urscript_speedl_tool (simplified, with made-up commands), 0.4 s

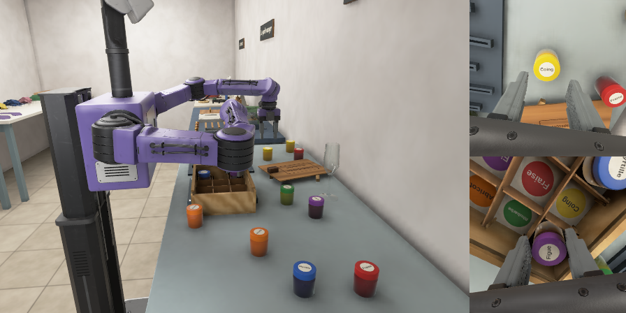R -6 379 1029, 0 100 0, -77 0 64, 46. L 147 329 1342, 1 100 0, 100 -1 10, 51. Base. Camera 434, 0 30 95, 100 1 0

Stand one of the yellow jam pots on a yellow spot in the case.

right: speedl(in_tool([0.000, -0.001, -0.096, 0.00, 0.00, 0.00]), a=5)
right: rq_move(131)
left: speedl(in_tool([0.002, -0.003, 0.059, 0.00, 0.00, 0.00]), a=5)
left: rq_move(117)
set_base([0.000, 0.000, 0.000])
